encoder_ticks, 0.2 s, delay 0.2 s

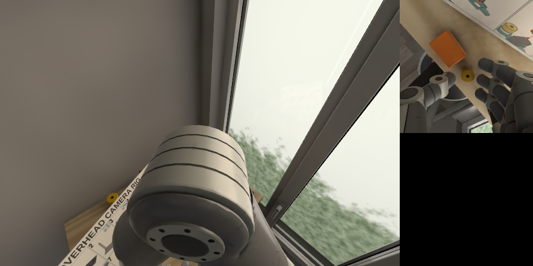R joints -70 22 18 144 -29 19 98, 78 311 38, 0 0 -100, 99 12 0, 36, tips 0 -31 176, 30 28 178, 0 28 178, -30 28 178. Torso joints 732. Base. Camera 25 162 831, 76 5 -65, 7 -100 0
1256,2298,2251,3691,1718,2261,3166,36,0,-31,176,30,28,178,0,28,178,-30,28,178,732,0,0,2048

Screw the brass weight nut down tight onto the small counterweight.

1219,2325,2213,3690,1700,2225,3203,36,0,-31,175,30,28,178,0,28,178,-30,28,178,732,0,0,2048
